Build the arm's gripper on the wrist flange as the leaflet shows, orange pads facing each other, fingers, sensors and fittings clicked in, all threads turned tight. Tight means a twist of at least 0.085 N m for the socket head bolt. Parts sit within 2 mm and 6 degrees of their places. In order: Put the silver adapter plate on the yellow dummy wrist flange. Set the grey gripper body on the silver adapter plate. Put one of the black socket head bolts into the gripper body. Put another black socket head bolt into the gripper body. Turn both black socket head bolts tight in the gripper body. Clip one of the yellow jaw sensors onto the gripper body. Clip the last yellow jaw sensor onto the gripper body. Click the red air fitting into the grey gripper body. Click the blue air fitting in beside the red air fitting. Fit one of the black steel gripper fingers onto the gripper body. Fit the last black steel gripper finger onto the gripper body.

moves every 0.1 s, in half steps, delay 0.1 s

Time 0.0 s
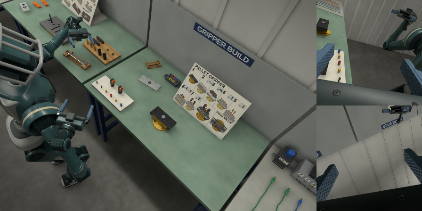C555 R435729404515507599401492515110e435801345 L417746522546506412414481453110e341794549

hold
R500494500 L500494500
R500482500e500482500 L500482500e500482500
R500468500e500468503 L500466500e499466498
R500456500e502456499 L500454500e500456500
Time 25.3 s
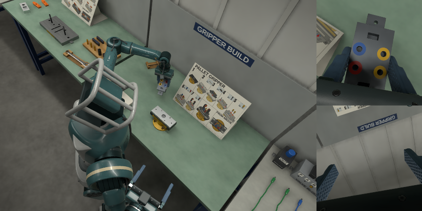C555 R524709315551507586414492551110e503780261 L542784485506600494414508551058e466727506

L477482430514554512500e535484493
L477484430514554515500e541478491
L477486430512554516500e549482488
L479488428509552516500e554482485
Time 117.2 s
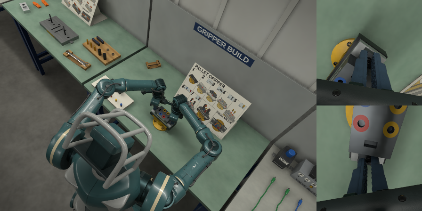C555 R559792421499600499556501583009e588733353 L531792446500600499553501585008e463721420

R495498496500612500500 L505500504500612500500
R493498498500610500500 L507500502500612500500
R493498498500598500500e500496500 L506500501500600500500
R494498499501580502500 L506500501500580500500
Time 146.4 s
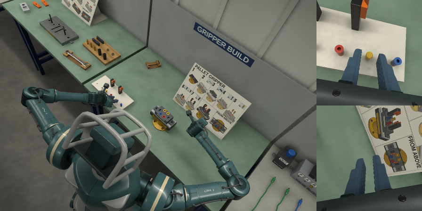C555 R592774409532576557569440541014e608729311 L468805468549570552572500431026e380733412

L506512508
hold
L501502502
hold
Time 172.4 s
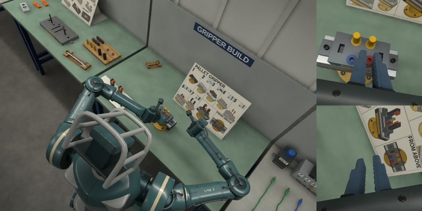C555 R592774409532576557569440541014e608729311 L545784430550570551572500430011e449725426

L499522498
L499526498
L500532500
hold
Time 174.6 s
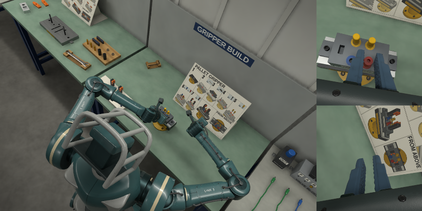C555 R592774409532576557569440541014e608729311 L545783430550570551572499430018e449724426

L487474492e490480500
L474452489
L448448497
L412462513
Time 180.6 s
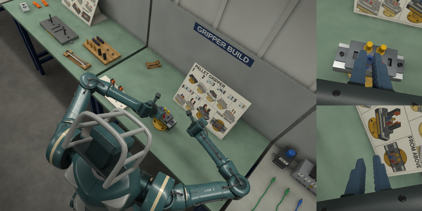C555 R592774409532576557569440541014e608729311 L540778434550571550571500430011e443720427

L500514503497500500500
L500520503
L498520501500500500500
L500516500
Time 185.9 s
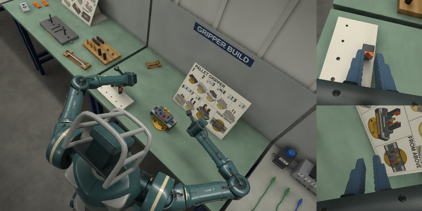C555 R592774409532576557569440541014e608729311 L463788494447568550569500572018e431729429

hold
hold
L497504502500502500524
L493510508
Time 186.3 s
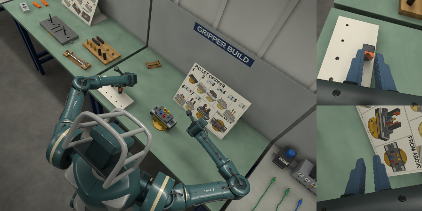C555 R592774409532576557569440541014e608729311 L463789494447568551569500572024e431730429

L487520512497500500500
L482526516
L482528516
L482526516500502500500
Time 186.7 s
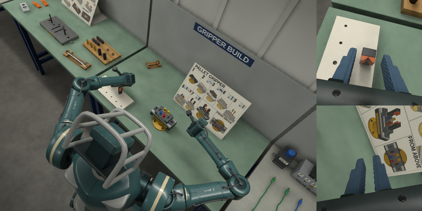C555 R592774409532576557569440541014e608729311 L460794498447569550569500572042e430732429

L487522512
L492514509
L496504505
hold
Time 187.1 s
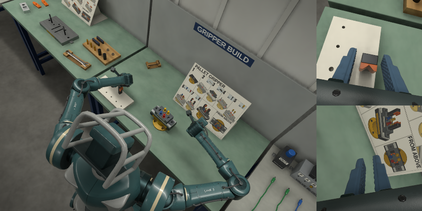C555 R592774409532576557569440541014e608729311 L457797500448569550570500572042e430734429

hold
L500500500
L500500500500500500468
hold
hold
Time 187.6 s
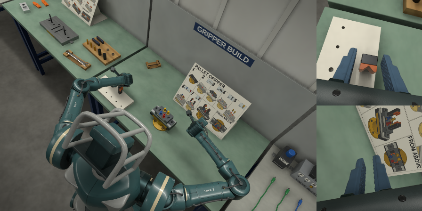C555 R592774409532576557569440541014e608729311 L457797500448569551570500572032e430734429

hold
hold
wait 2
L500492500
L502478499500502500500
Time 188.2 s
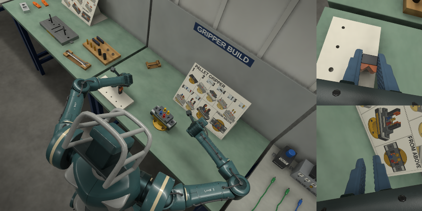C555 R592774409532576557569440541014e608729311 L457797500448569551570500572024e430734429

L508452497500516500500
L518430494500530500500
L530428487500542500500
L543436477500552500500
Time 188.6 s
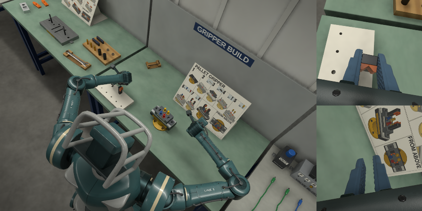C555 R592774409532576557569440541014e608729311 L460786499457569558581500559024e421726428

L553446470500554500500
L559454465500554500500
L562462463500554500500e467474490
L564464459500554500500e470478490
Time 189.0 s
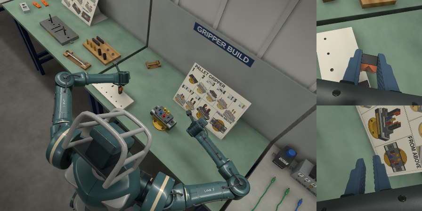C555 R592774409532576557569440541014e608729311 L472774492484569571598500521024e412720426

L566468455500556500500e476482491
L568472454500556500500
L571476451500554500500
L573478450500554500500
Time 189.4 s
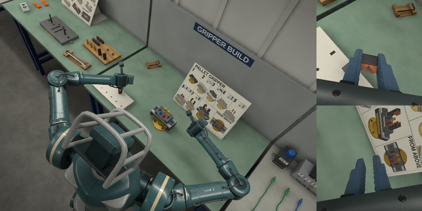C555 R592774409532576557569440541014e608729311 L487768482515568571598500479024e407717424

L571482449500554500500
L570482447500556500500e499494498
L569484445499554498500e502490499
L571486444499554498500e508494501
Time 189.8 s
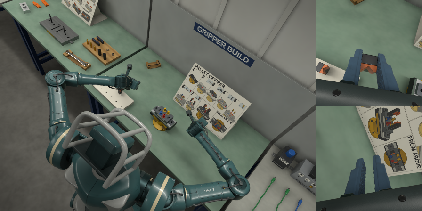C555 R592774409532576557569440541014e608728311 L503763471543568559581500441024e407715424

L569488445500556500500e515498504
L568490444500556500500e521496504
L566492445500554500500
L565492443500554500500
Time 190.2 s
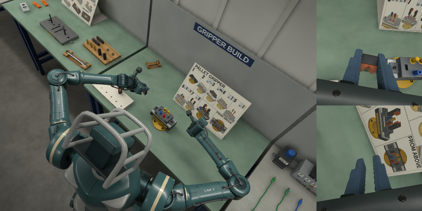C555 R592774409532576557569440541014e608729311 L519761459564569536549499413024e411715425

L565496443502556499500
L562498443502556499500
L559500445500556500500
L556502445501554502500
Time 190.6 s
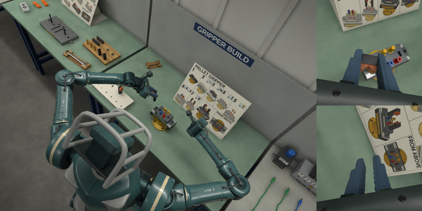C555 R592774409532576557569440541014e608729311 L533760446573568506509499400024e421721428

L555506446502554499500
L551508449502556499500
L548512451500556500500
L543514455500554500500
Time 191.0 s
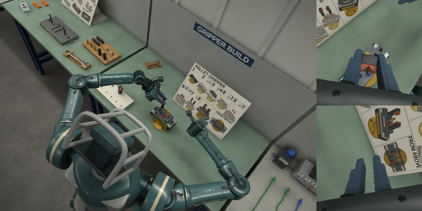C555 R592774409532576557569440541014e608729311 L545762434569568476467500406024e437729428

L534520462502552499500
L523524470502548499500
L512520483500534500500
L506514491501520502500
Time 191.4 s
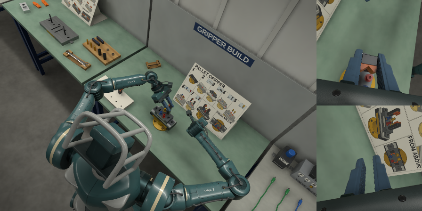C555 R592774409532576557569440541014e608729311 L552766427556568452435500424024e452734425

L502506496503510500500
hold
hold
L498502497497502500500
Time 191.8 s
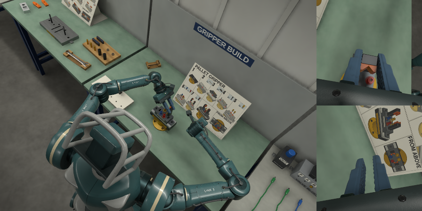C555 R592774409532576557569440541014e608729311 L552768426552568449430500429024e454735424

L496506495496504501500
L499512496
L502516499498502501500
L500516500
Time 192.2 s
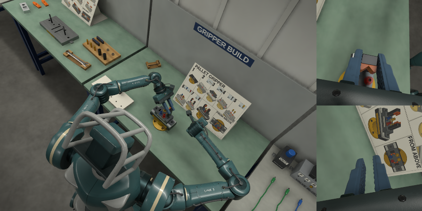C555 R592774409532576557569440541014e608729311 L552770425551567446428499430024e456736424

L498514501
L498512501
L499510498
L499504498500500500500
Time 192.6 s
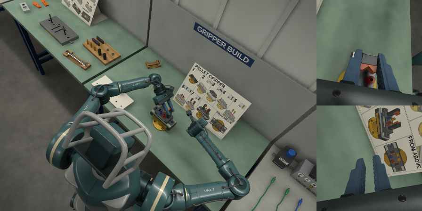C555 R592774409532576557569440541014e608729311 L552773425551567446428499430024e456738424

hold
hold
L499506498
L499512498
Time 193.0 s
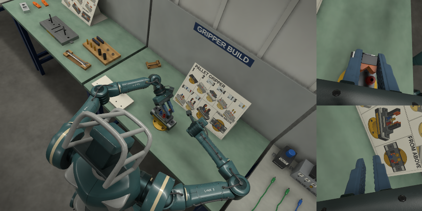C555 R592774409532576557569440541014e608729311 L552773425551567446428499430024e455738424

L499516498
L499522498
L499526498
L499530498
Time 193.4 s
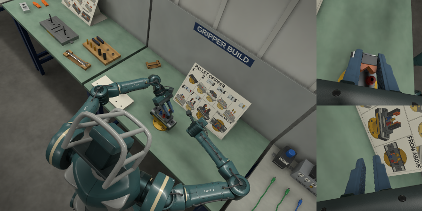C555 R592774409532576557569440541014e608729311 L552774425552567447428500430024e455739424

L499530498
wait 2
L499528498
L499522498
L499512498
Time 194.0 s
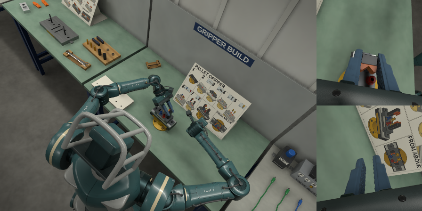C555 R592774409532576557569440541014e608729311 L552774425552567447428500430024e455739424

L499506498
L499500498
L499496498
L499494498
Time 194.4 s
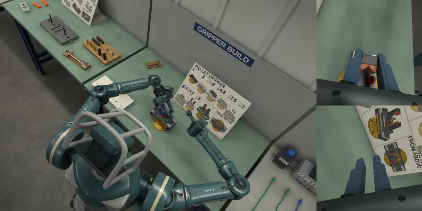C555 R592774409532576557569440541014e608729311 L552774425552567447428500430024e455739424

L499492498
hold
hold
L499494498500500503510
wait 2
L498504501
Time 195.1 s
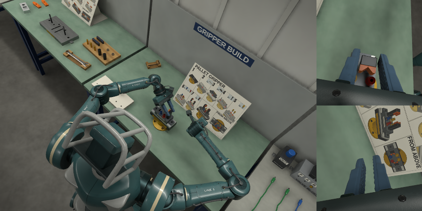C555 R592774409532576557569440541014e608729311 L552773425551567447428499430034e455738424

L498500504
L495490504
L488474511500496500500
L477454522500486500500
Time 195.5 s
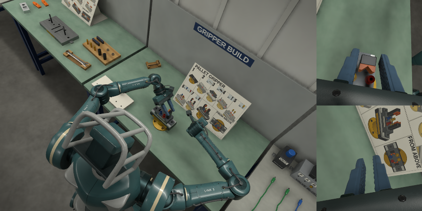C555 R592774409532576557569440541014e608729311 L551771426551568447429499430034e454736424

L455450537500472500500
L429464551500456500500e381474525
L407482560500446500500
L397494563500444500500
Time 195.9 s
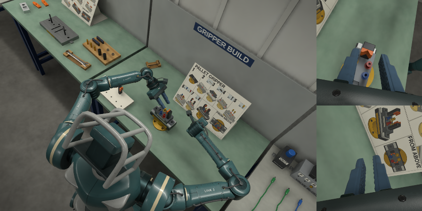C555 R592774409532576557569440541014e608729311 L539762435563568462449499414034e431731429

L393502564500446500500
L393510564500448500500
L391516562500448500500
L391520562500448500500e397492463
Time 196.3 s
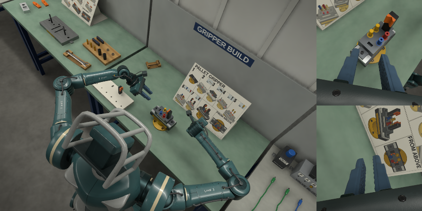C555 R592774409532576557569440541014e608729311 L515763449573568491489499401034e403729424

L391526565500448500500e409490459
L394532565500448500500
L395540564500446500500
L397548563501446502500
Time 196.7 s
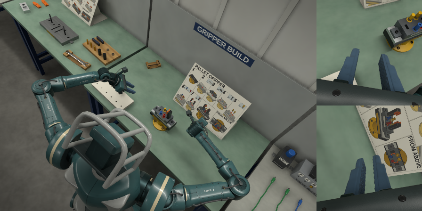C555 R592774409532576557569440541014e608729311 L491770463570568521529499404034e384729415

L406558561500446503500
L422568556498448501500
L447566543500458500500
L473552528500470500500
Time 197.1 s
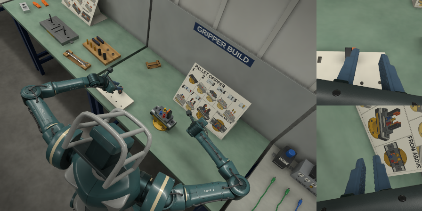C555 R592774409532576557569440541014e608729311 L472783476556569546564499423034e379732411

L491530514500484500500
L499512506500494500500
hold
hold
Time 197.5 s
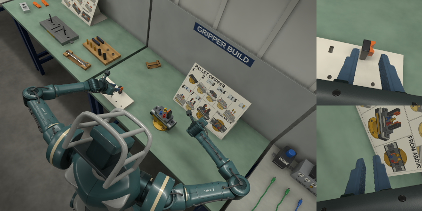C555 R592774409532576557569440541014e608729311 L469789479551568552572499430034e380734411

L502504503501500502508
L508508507
L514518515
L518524521e523502518
